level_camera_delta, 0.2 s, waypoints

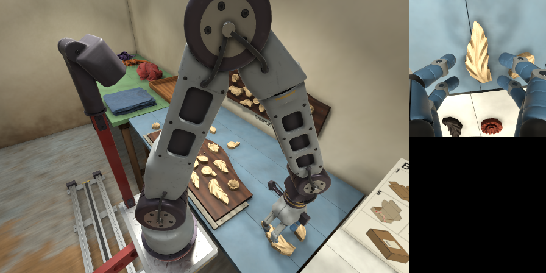R 246 594 312, -1 100 0, 88 0 48, 58, tips 19 -37 147, 18 37 146, -18 37 147, -18 -37 147. Base. Camera 669, 1 60 80, 100 -1 0

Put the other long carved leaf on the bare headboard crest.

R500500500500500500501t500500500i500501500m500500500r500500500 B500501500
